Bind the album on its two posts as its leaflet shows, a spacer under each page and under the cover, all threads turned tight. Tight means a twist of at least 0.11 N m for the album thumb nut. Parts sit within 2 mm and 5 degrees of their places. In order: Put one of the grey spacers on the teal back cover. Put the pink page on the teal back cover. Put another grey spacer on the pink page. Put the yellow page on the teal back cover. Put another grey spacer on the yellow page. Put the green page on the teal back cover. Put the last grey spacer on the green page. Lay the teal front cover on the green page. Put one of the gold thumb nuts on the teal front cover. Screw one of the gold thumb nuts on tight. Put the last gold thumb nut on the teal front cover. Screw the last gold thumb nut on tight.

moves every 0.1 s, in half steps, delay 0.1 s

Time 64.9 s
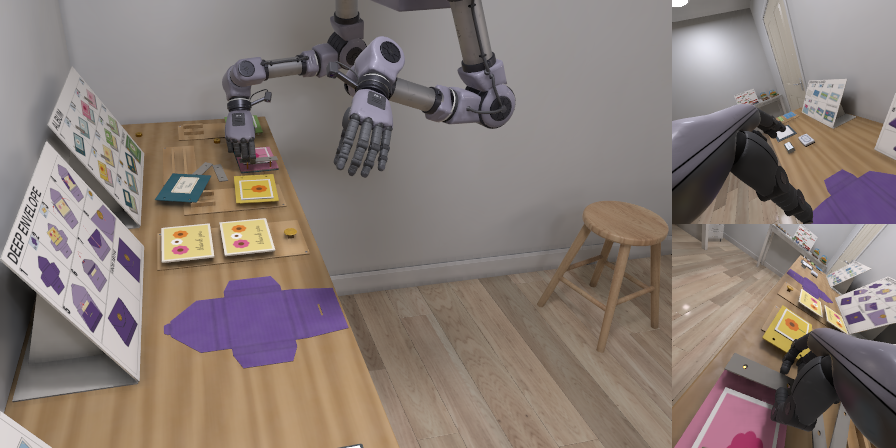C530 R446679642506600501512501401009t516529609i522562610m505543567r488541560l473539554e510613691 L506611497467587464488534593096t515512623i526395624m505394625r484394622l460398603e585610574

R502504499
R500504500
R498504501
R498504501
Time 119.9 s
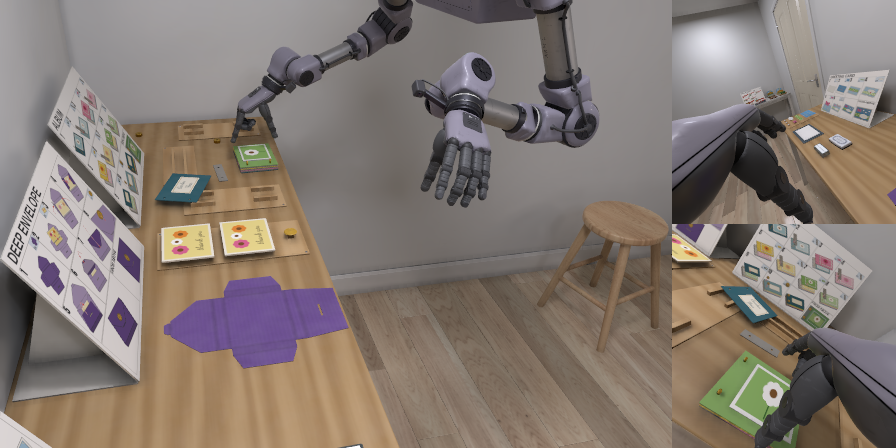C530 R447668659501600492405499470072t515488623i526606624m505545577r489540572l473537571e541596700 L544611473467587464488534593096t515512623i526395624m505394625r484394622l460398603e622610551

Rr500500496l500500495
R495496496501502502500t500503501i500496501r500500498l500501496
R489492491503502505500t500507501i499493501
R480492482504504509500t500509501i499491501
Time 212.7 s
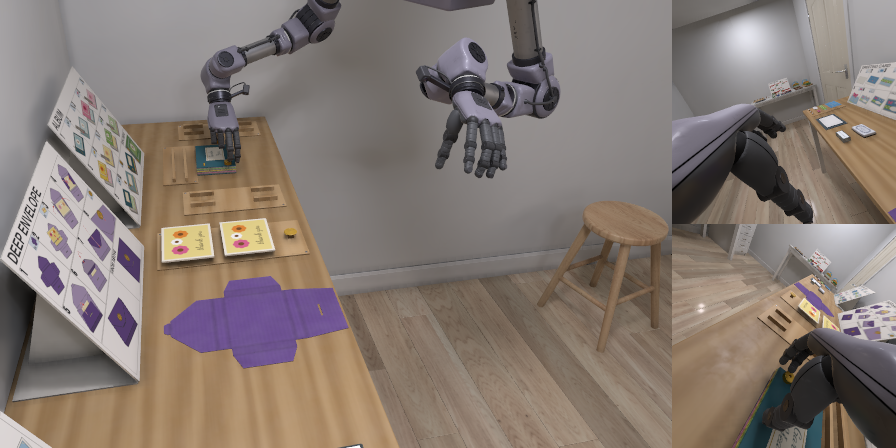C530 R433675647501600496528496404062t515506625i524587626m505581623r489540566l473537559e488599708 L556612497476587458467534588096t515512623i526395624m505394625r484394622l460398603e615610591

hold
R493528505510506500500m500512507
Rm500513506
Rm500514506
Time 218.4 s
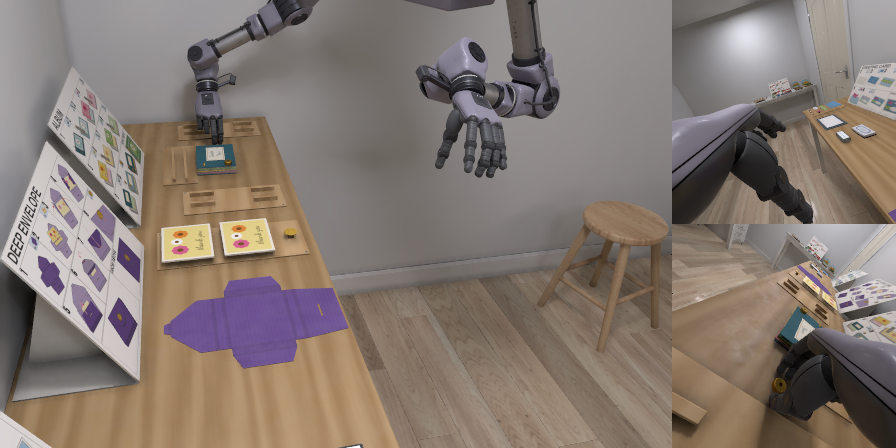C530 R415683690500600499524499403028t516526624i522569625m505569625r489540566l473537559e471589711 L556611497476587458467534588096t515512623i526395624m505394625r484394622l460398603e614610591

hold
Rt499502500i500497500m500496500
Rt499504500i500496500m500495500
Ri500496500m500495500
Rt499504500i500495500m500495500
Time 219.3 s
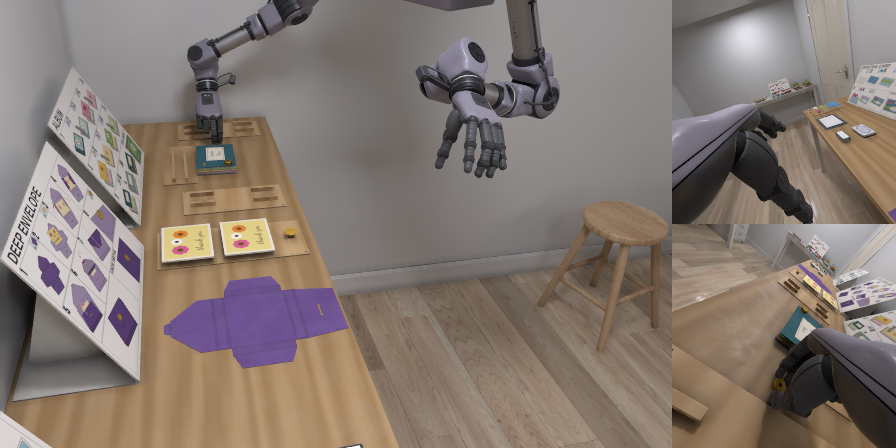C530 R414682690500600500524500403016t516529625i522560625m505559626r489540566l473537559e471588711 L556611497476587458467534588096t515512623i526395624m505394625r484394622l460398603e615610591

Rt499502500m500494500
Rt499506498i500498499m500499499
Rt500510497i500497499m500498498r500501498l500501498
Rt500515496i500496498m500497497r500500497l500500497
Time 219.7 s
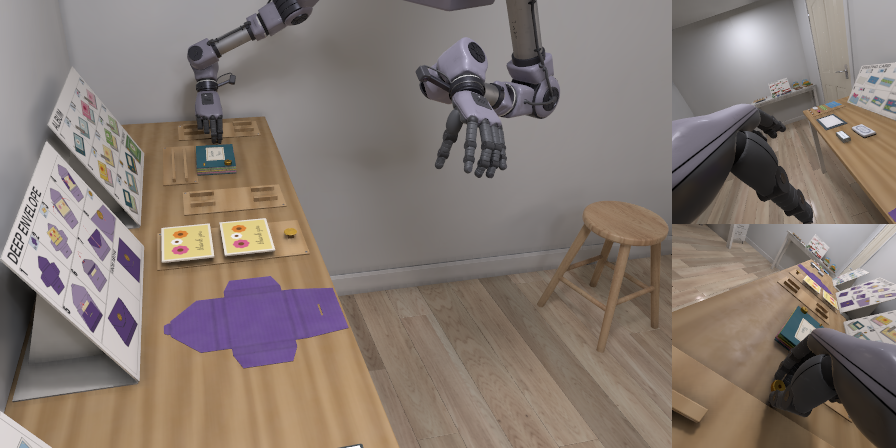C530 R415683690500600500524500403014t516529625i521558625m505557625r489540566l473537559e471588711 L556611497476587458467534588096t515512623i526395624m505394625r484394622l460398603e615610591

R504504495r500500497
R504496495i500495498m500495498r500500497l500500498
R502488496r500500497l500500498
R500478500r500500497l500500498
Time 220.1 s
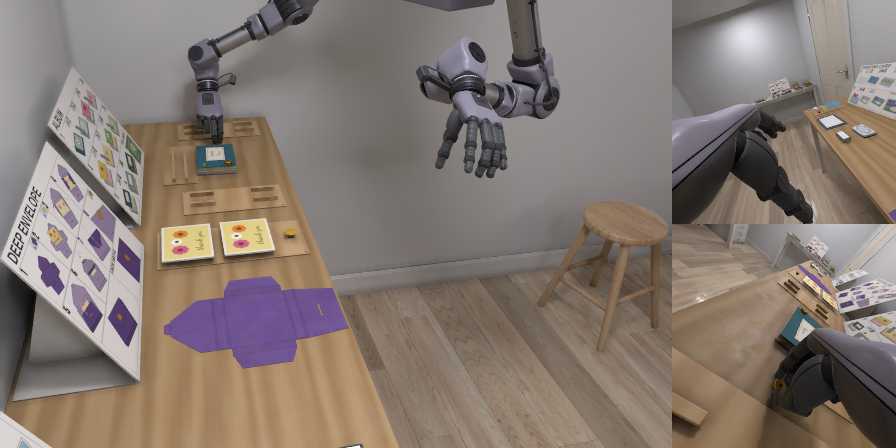C530 R415682689500600499524499403012t515531624i521559625m505557625r489540561l473538556e472588712 L556611497476587458467534588096t515512623i526395624m505394625r484394622l460398603e614610591

R497468500500498503500
R499456491500496507500t502512497i499494498m500494497r500501497l500501498
R502446474504488517500
R504442450508476529500
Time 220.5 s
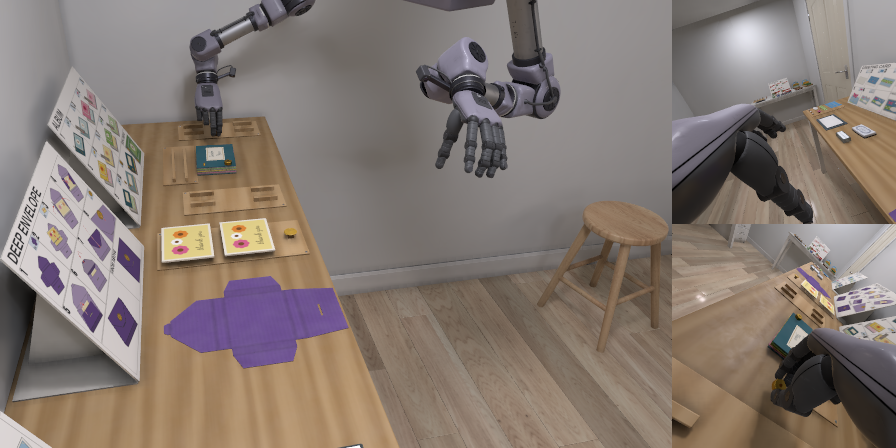C530 R414673688494600501528503404012t516531625i521559625m505557625r488541558l473538553e474580721 L556611497476587458467534588096t515512623i526395624m505394625r484394622l460398603e615610591

R505450428509468537500r500501498l500501498
R506460412510462542500
R505472406508458539500
R501482401506456530500
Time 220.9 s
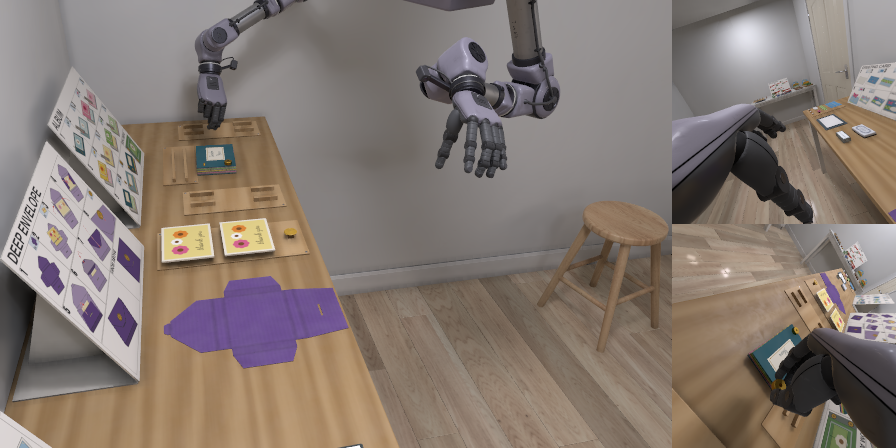C530 R415664671467594503549519415012t516531625i521559625m505557625r488542556l472539552e478578726 L556611497476587458467534588096t515512623i526395624m505394625r484394622l460398603e614610591

R497490402506454513500r500501500l500501499
R493496397508452497500
R491504401509454481500
R490514406510458469500
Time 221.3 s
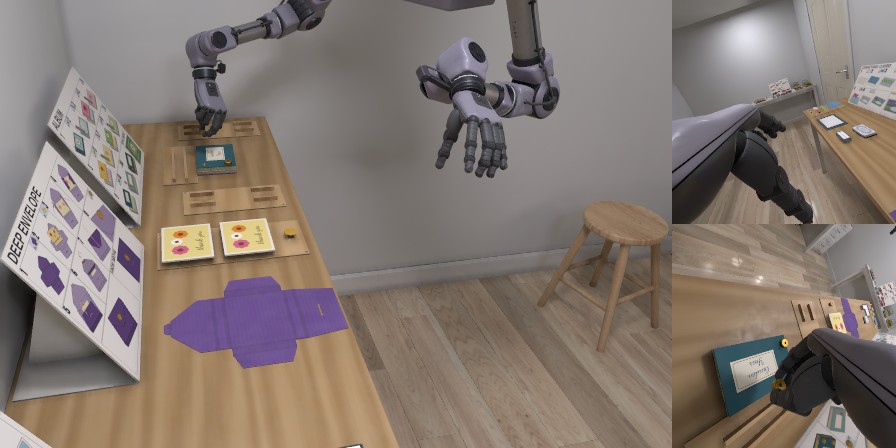C530 R414663651466594496573523436012t516531625i521559625m505557625r488543556l472540551e478597705 L556611497476587457467534588096t515512623i526395624m505394625r484394622l460398603e614610591

R490522414511462460500
R491528425510466459500
R493532439511472463500
R499536457509480471500
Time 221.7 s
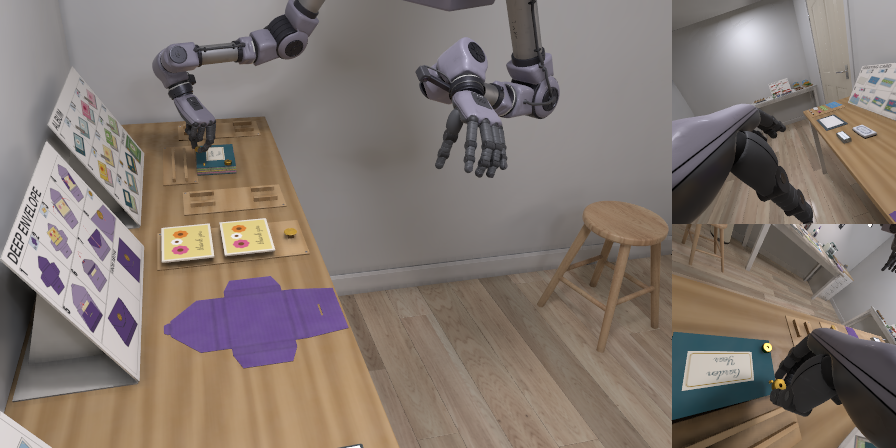C530 R413669636493600496590505457012t516531625i521559625m505557625r488543556l472540551e466602669 L556611497476587457467534588096t515512623i526395624m505394625r484394622l460398603e614610591

R500536473507488483500
R503526490504494492500
hold
hold
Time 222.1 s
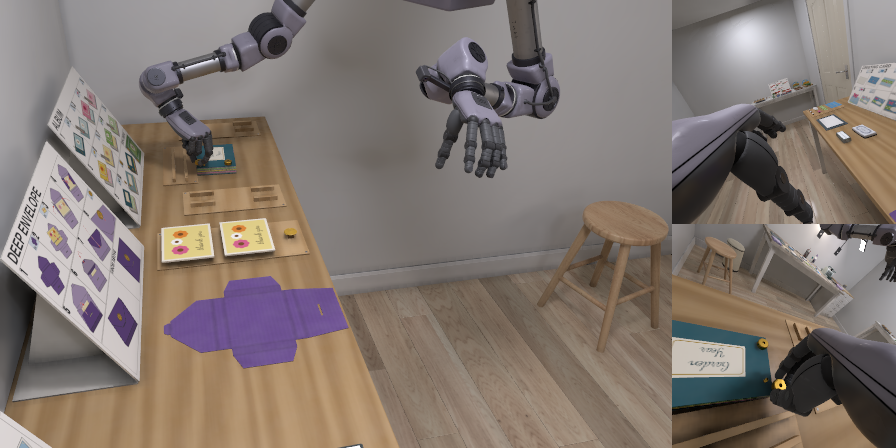C530 R413674632501600499593499463012t516531625i521559625m505557625r488543556l472540551e460597656 L556611497476587458467534588096t515512623i526395624m505394625r484394622l460398603e614610591

hold
hold
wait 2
R506500508500482500500
R512498516502466499500
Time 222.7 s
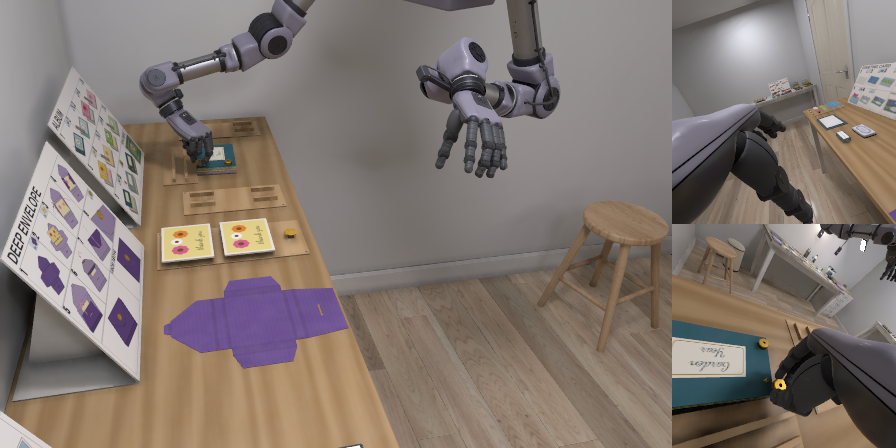C530 R414674633501600499594499466012t516531625i521559625m505557625r488543556l472540551e460597656 L556611497476587458467534588096t515512623i526395624m505394625r484394622l460398603e615610591

R513500518502462499500
R509502516500468500500
R506504508500482500500
R504504502
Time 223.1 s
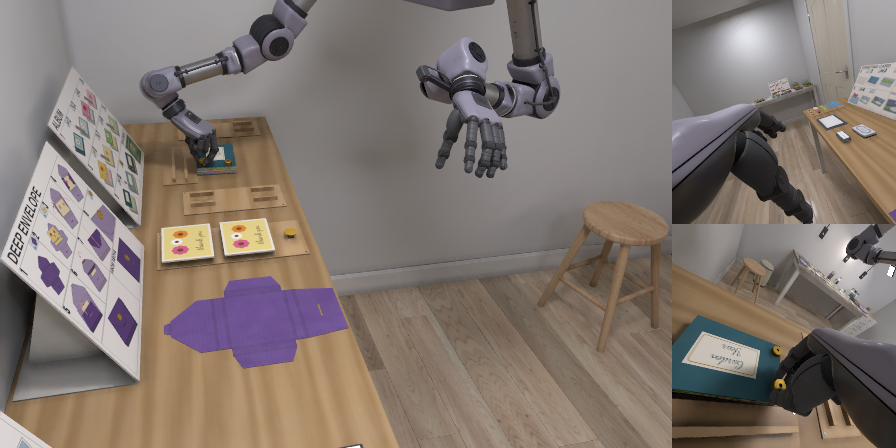C530 R416674636501600499599499487012t516531625i521559625m505557625r488543556l472540551e461598654 L556611497476587458467534588096t515512623i526395624m505394625r484394622l460398603e614610591

R500504500
R498504501
R500504500
hold
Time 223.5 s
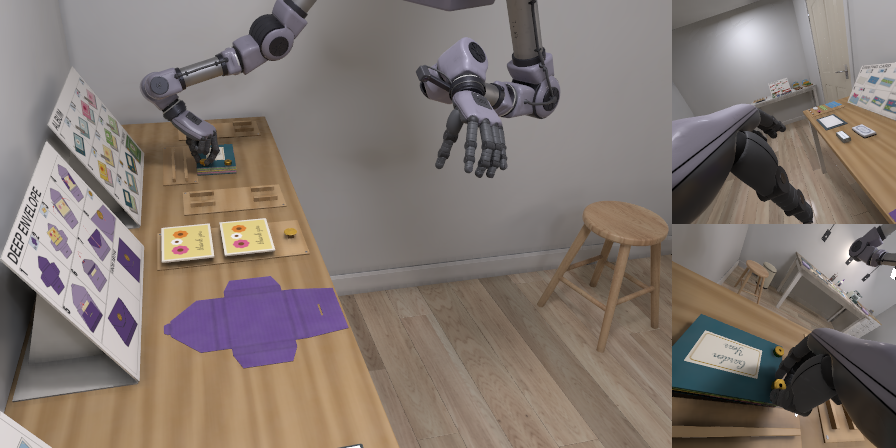C530 R416675636501600500599499488012t516531625i521559625m505557625r488543556l472540551e461598654 L556611497476587458467534588096t515512623i526395624m505394625r484394622l460398603e614610591

R500504500
R498504501
R500504500
R500502500
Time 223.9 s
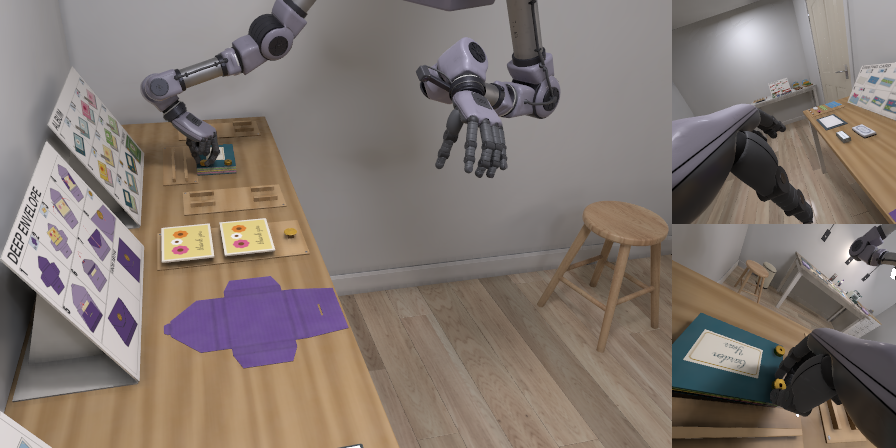C530 R416676636501600500599499487012t516531625i521559625m505557625r488543556l472540551e461597653 L556611497476587458467534588096t515512623i526395624m505394625r484394622l460398603e615610591

hold
R500502500
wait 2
R500502500500536500500
R500502497499574498500
R500502500499604498500
R500502500497616500500
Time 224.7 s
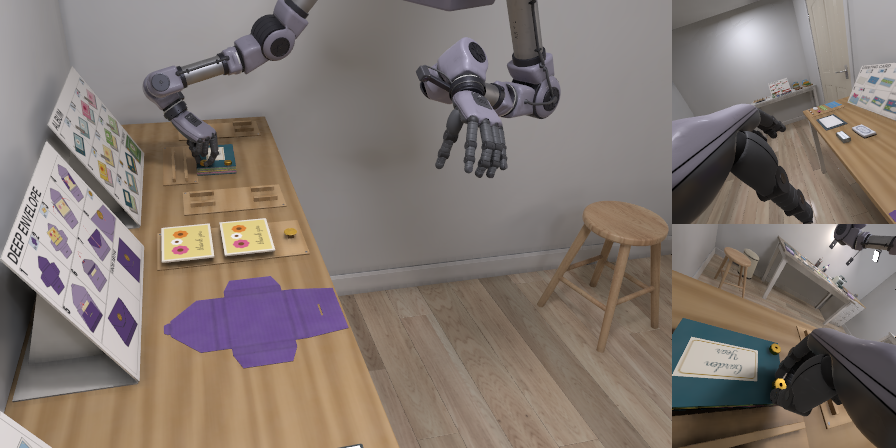C530 R416676636501600500590499457012t516531624i522559625m505557625r488543556l472540551e464601665 L556611497476587458467534588096t515512623i526395624m505394625r484394622l460398603e615610591

R500502500498624501500
R500500500497624500500
R500500500496624501500
R499500498497622502500
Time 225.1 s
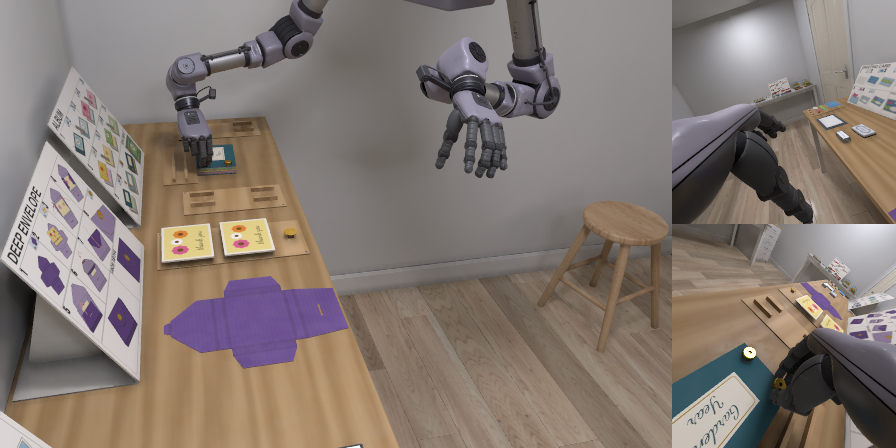C530 R416676635501600500527499404012t516531624i522559625m505557625r488543556l472540551e479605690 L556611497476587458467534588096t515512623i526395624m505394625r484394622l460398603e615610591

R499500498497622502500
R499500498497616502500
R497500500498614504500
R497500500498612504500
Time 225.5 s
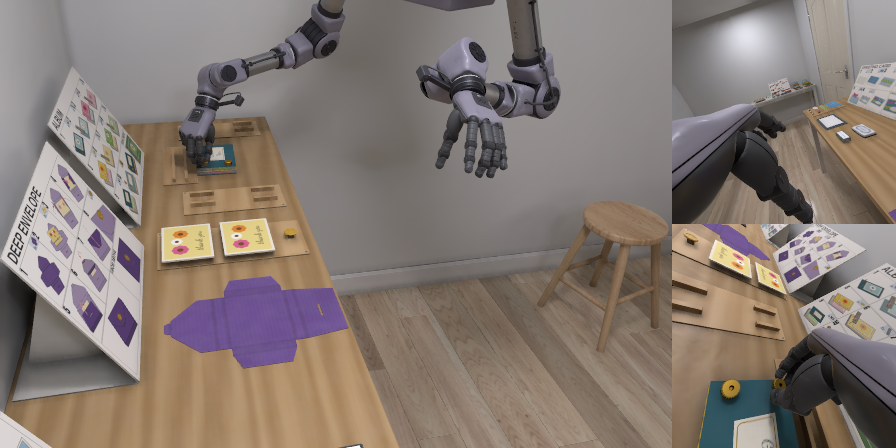C530 R415676635500600499446499416012t516531625i522559625m505557625r488543556l472540551e498609694 L556611497476587458467534588096t515512623i526395624m505394625r484394622l460398603e615610591

R499500498500614503500
R497500500500616503500i499493498m500496499
R497500500502620503500
R500500500502624503500
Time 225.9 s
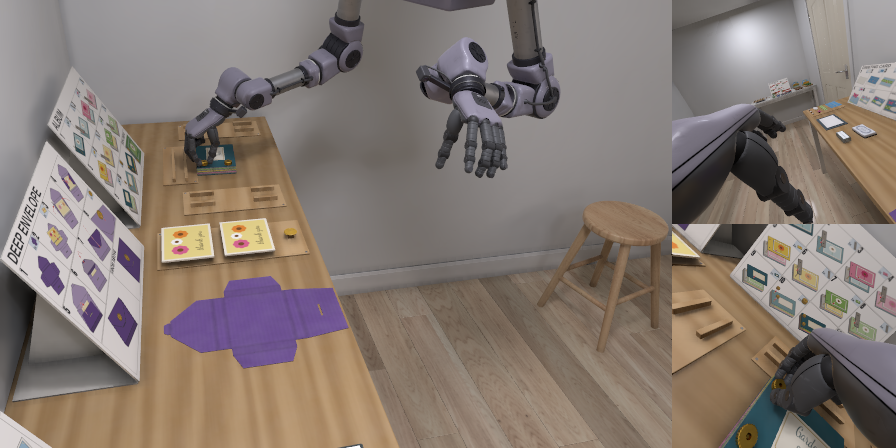C530 R415676636499600499402499481012t516531625i521559625m505557625r488543556l472540551e510615678 L556611497476587458467534588096t515512623i526395624m505394625r484394622l460398603e614610591

R500500500501622502500
R498500501501622502500
R498500501503624500500
R500500500503626500500
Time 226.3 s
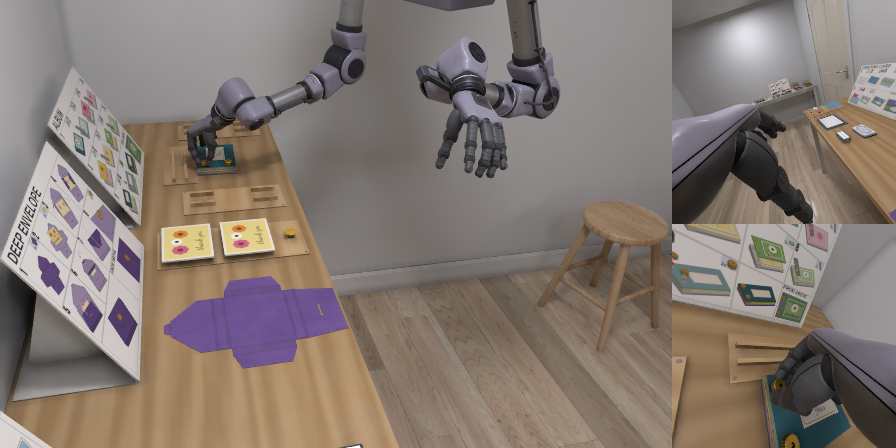C530 R415676636499600500421499561012t515530625i521558625m505557626r488543556l472540551e504616659 L556611497476587457467534588096t515512623i526395624m505394625r484394622l460398603e614610591

R500500500502626499500
R501500502502626499500
R501500502502616499500t503513496m500494497
R500502500502600499500
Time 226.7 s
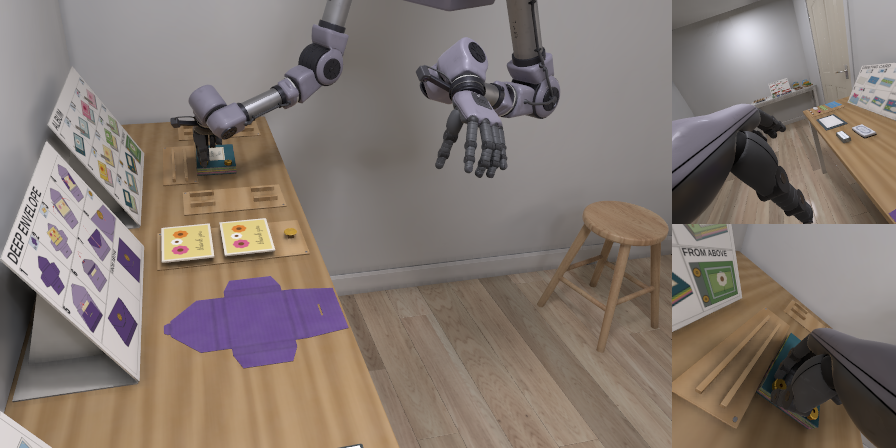C530 R415676636499600501496499600012t515531625i521558625m505557626r488543556l472540551e486609644 L556611497476587458467534588096t515512623i526395624m505394625r484394622l460398603e614610591

R500502500499568498500
R500500500499534498500
hold
hold
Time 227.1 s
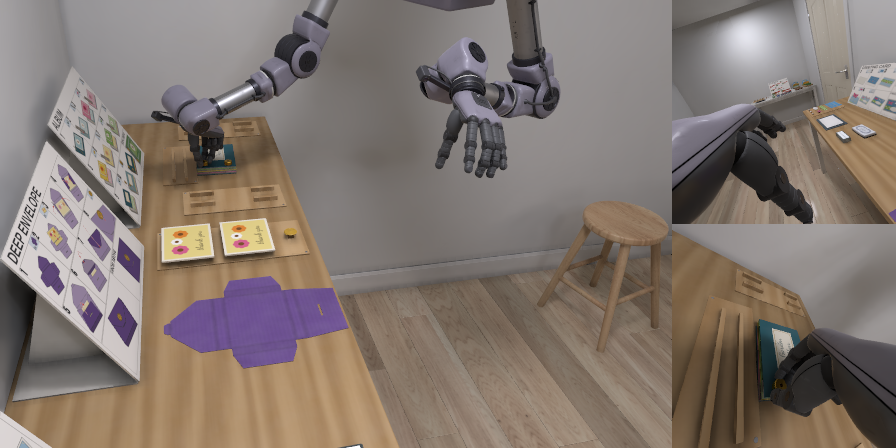C530 R415676636500600501536499593012t516531624i521559625m505557625r488543556l472540551e478605642 L556611497476587458467534588096t515512623i526395624m505394625r484394622l460398603e615610591

Rt502509498i500495499m500496499
Rt501503499i500498499m500499499
Rt500499500i500500499m500501500
Ri500501500
Rm500501500
Rt500499500i500501500m500501500
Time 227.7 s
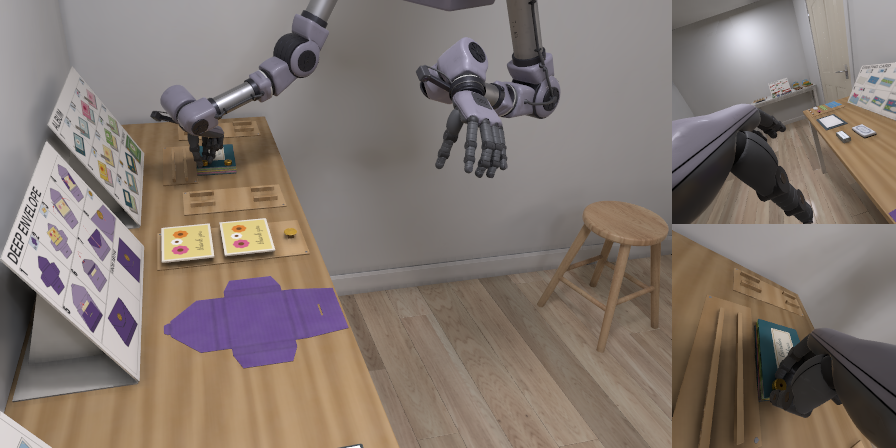C530 R415676636500600501536499593016t516529625i522561626m505559625r488543556l472540551e478605642 L556611497476587458467534588096t515512623i526395624m505394625r484394622l460398603e615610591

Rt500497500i500503500m500503500
Rt500495500i500504500m500504500
Rt500497500
Rt500501500i500503500m500504500r500498504l500499504
Rt500503500r500497506l501497505
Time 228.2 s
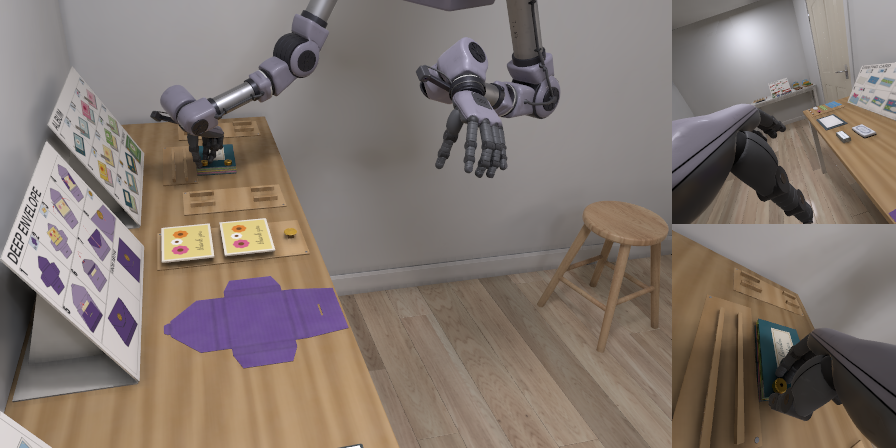C530 R415676636500600501536499593024t515526625i522565626m505564625r488542557l472540551e478605642 L556611497476587458467534588096t515512623i526395624m505394625r484394622l460398603e614610591

R500494500i500501500r500497507l501498506
R501488502r500499506l500499505
R500484503
R501484502l500500502
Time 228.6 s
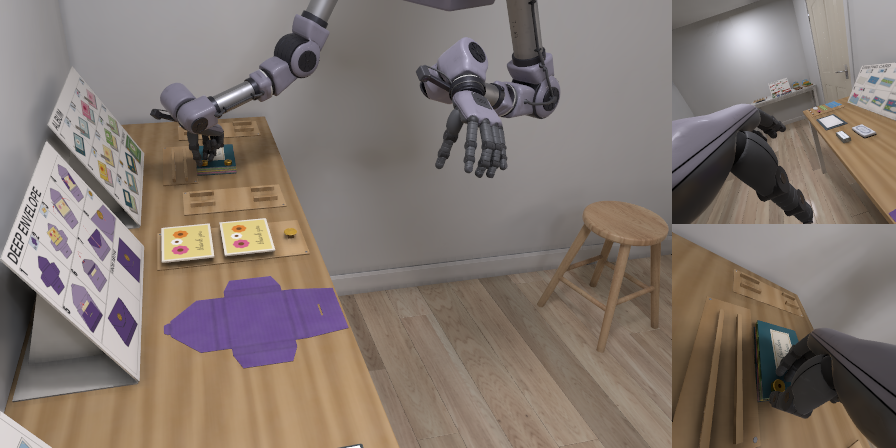C530 R415674636500600501536499593022t516528625i522566626m505565625r489540565l473537558e478606642 L556611497476587458467534588096t515512623i526395624m505394625r484394622l460398603e614610591

R500488500
hold
hold
hold
R497494495500466500500t499504500i500496500m500496500
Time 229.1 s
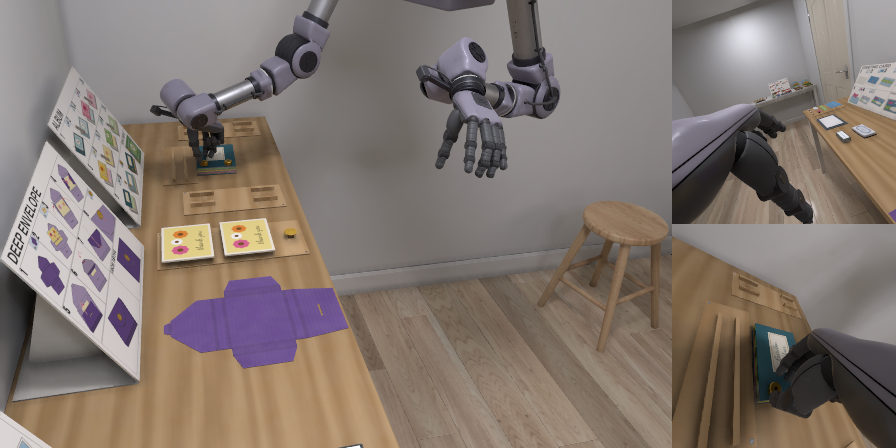C530 R415673636500600501536499593022t516528625i522566626m505565625r489540565l473537559e479606643 L556611497476587458467534588096t515512623i526395624m505394625r484394622l460398603e615610591

R494490492503430500500t499505500i499494500m500495500
R501494492503404500500t500505500i499494500m500495500
R504500495500392500500t500505500i500495500m500495500
R504500499500384500500t500504499i500497499m500498499
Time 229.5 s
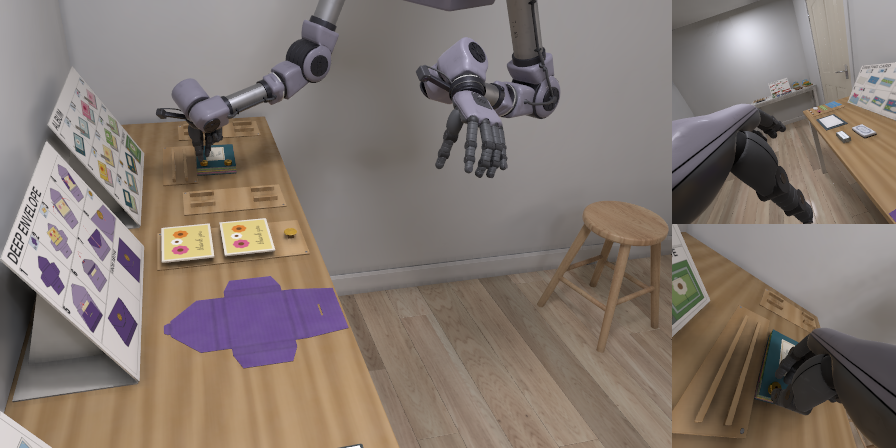C530 R415671635500600501486499599012t515533625i522560626m505560625r489540565l473537559e492612647 L556611497476587458467534588096t515512623i526395624m505394625r484394622l460398603e614610591

R506500501501382502500t501514495i499492497m500493497r500501498l500500498
R506500501501382502500t500501500i500499500m500499500r500500501l500500501
R506500501500382503500t501505498i500497499m500497499r500500499l500500499
R502500503498384501500t501510496i500494498m500495498r500500497l500501498
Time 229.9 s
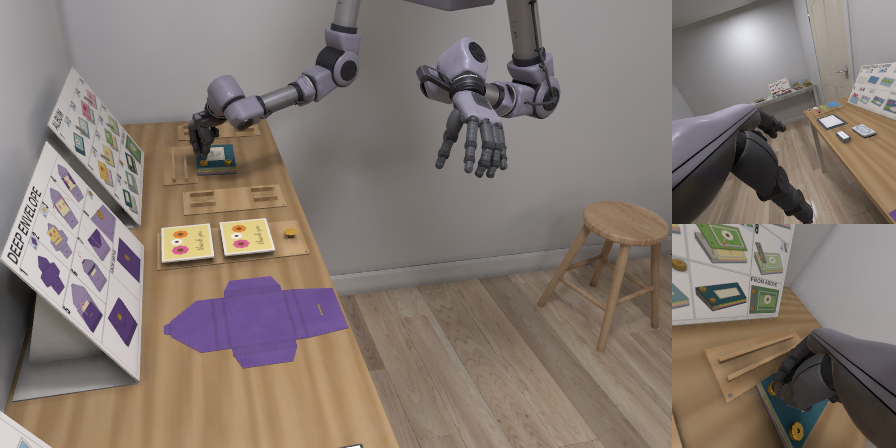C530 R416672635500600502418499557000t515540623i521555625m505556624r489540565l473537559e509616663 L556611497476587458467534588096t515512623i526395624m505394625r484394622l460398603e615610591

R502500503498382501500t500496502i500502501m500501501r500500501l500500501
R501498504498382501500t500498501i500501500m500501501r500500502l500500501
R501498504498384501500t500494502i500503501m500504502l500500502
R501498504498380501500
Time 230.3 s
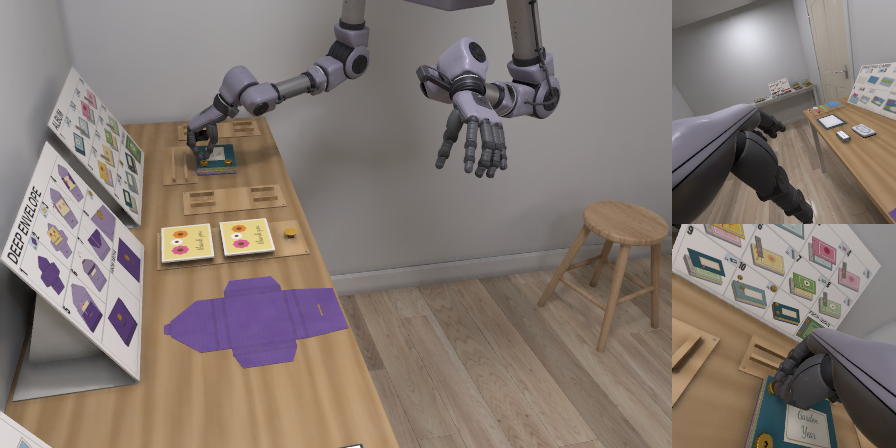C530 R416672635499600501402499479000t515540623i521555624m505555624r489540566l473538559e510614684 L556611497476587458467534588096t515512623i526395624m505394625r484394622l460398603e615610591

R501498504497382500500
R498498504497382500500
R498498504497382500500
R497498502498382497500
